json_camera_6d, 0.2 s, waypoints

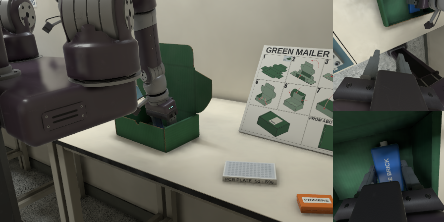R 3 74 1130, 21 87 45, 70 19 -69, 56. L -255 -158 1132, 28 95 13, 31 4 -95, 40. Base. Camera 448, -6 -95 -32
{"right": {"position": [0.003, 0.074, 1.130], "rotation": [0.679, -0.465, 0.569, 0.703, 0.185, -0.687], "gripper": 0.056}, "left": {"position": [-0.255, -0.158, 1.132], "rotation": [0.910, -0.308, 0.278, 0.306, 0.044, -0.951], "gripper": 0.040}, "base": [0.000, 0.000, 0.000]}

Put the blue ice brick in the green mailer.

{"right": {"position": [0.003, 0.073, 1.130], "rotation": [0.679, -0.464, 0.569, 0.703, 0.185, -0.687], "gripper": 0.071}, "left": {"position": [-0.255, -0.158, 1.132], "rotation": [0.910, -0.308, 0.278, 0.306, 0.046, -0.951], "gripper": 0.040}, "base": [0.000, 0.000, 0.000]}
